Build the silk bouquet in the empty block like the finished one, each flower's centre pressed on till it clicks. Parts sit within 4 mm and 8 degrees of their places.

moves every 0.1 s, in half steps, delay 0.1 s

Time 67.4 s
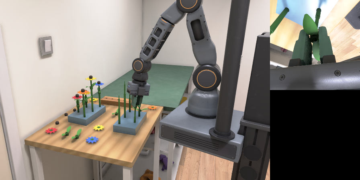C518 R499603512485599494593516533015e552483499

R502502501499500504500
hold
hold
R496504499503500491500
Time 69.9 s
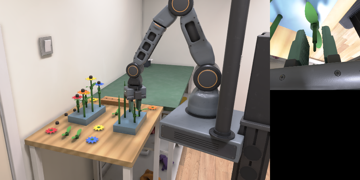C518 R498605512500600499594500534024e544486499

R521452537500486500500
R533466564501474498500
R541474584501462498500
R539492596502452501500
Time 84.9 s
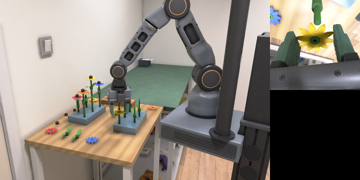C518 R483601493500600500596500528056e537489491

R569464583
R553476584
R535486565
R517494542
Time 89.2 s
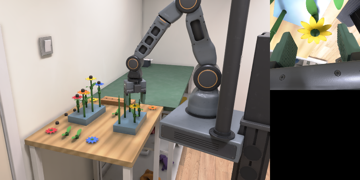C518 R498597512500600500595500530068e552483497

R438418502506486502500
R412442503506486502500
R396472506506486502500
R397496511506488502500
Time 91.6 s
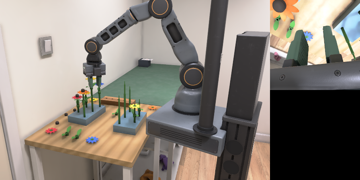C518 R449581521496600507588500547028e524489505

R463490491502498501500
R431494485502494501500
R403502479504492501500
R386524482505490504500
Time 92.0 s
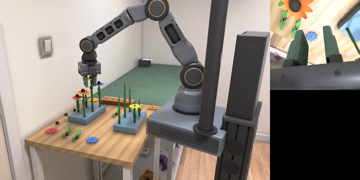C518 R441579520496600508588500548028e519492505

R384546487505486504500
R392568499507484505500
R404586509506484506500
R419598519506486506500
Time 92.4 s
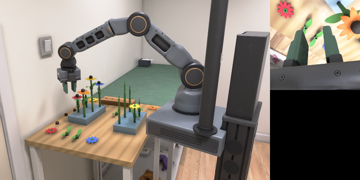C518 R417588517493599512583499556028e500509504

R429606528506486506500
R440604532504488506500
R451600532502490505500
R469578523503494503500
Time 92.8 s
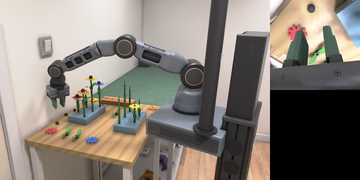C518 R401610522489598515577499564028e487533506

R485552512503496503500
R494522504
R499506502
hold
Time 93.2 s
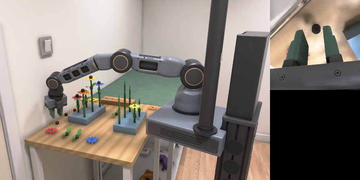C518 R397622525487598516574499567028e484546508

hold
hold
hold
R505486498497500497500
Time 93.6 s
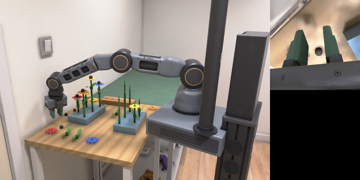C518 R397622525486598516574499567028e484546508

R513472487492500493500
R528460467484500486500
R540458452479500482500
R538464456482500483500
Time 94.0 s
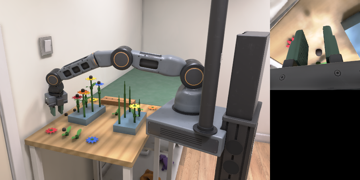C518 R400617522492599510574499567028e485542507

R530476468487500489500
R516490484
hold
R500500500
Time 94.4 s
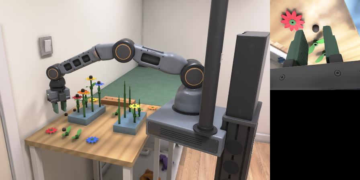C518 R406612515500600500574500567028e486534506

hold
hold
hold
R505492493
R509482480
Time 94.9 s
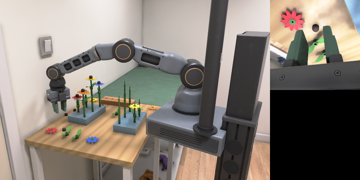C518 R406612515500600500574500567028e486534506

R521472458
R536474438
R552488423
R562506418501500498500
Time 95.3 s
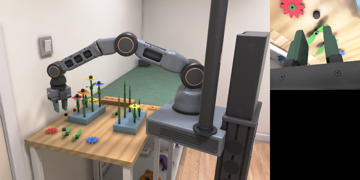C518 R411607507500600500574500567028e490525502

R562518424
R554524436
R539520454
R524510472
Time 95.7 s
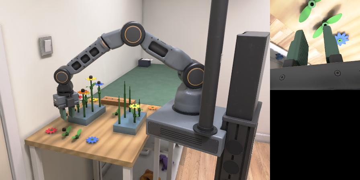C518 R424610490500600501574499567028e495515495

R510504489
R503502497
hold
R500500500
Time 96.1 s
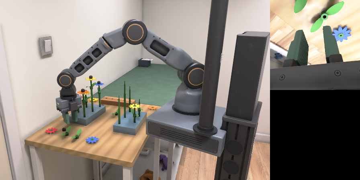C518 R427611487500600501574499567028e497514493

R499498502
R496490505498496499500
R492484512496492499500
R481488531494480494500
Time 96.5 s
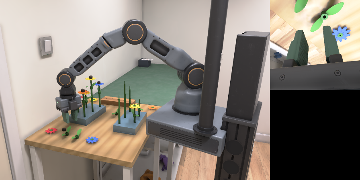C518 R426610487501600500573500568028e497513493

R468498548493468491500
R462520555490460486500
R462540555491454484500
R467552548492456487500
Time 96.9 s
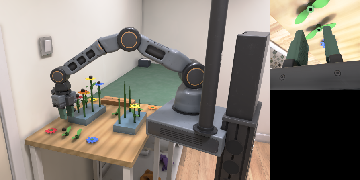C518 R420612497510599494554499584028e492521498

R471550541494462487500
R479538529496476492500
R485526518498488495500
R493510508
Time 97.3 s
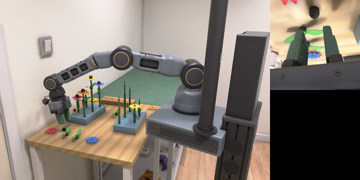C518 R414621505520598494533500595028e484542503

R499504504500498500500
R500498500
hold
hold
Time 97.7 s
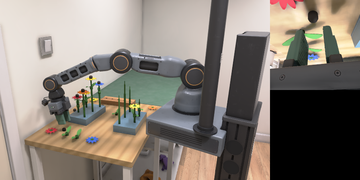C518 R414622506521598494531500595028e484546504

hold
R499516502
R499534502
R499540502
R498534499
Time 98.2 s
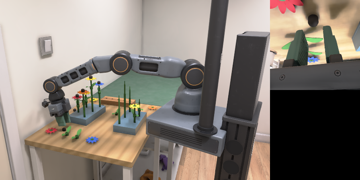C518 R414626506521598494531500595028e483548504

R500524500
R500516500
R500506500
hold
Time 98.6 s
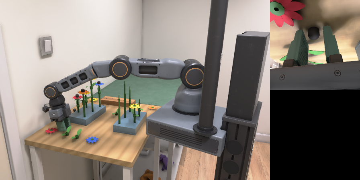C518 R414631506520598494531500595028e483553504

R500500500500500500472
R500500500
hold
hold
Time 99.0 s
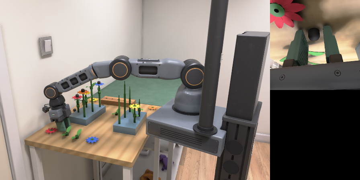C518 R413632506520598494531500595026e483553504

hold
hold
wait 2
R500484500
R503466497
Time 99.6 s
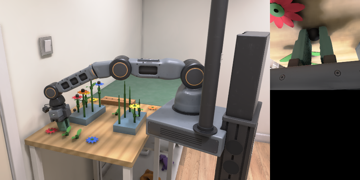C518 R414632506520598494531500595017e483553504

R523442489
R548428478
R572418470
R586420466
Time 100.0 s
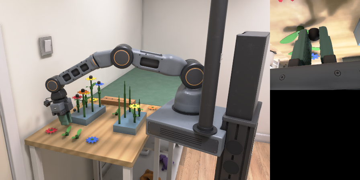C518 R418621503520598494531500595017e486536503

R595422465
R598426468
R602428474
R605432479
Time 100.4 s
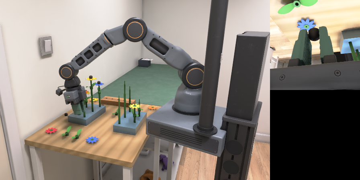C518 R438604496520598494531500595017e500509499

R607436484
R611440492
R613450503
R617464515
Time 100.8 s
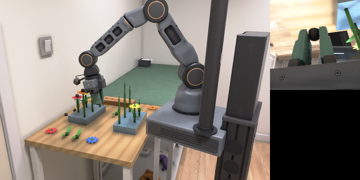C518 R461590493520598494531500595017e520491498

R615484533
R610504549
R594526558
R577540560
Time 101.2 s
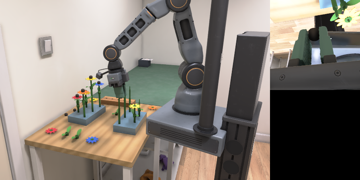C518 R486586499520598493531500595017e541482500

R549536547
R526524528
R510512514
R504506508
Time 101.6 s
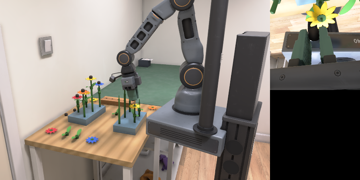C518 R498593509520598493531500595017e544481502

hold
hold
hold
R501502503
R503506503
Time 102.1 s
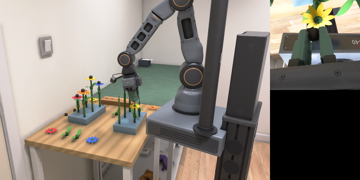C518 R498594510520598494531500595017e544481502

R506508506
R506508506
R505508504
R503510503
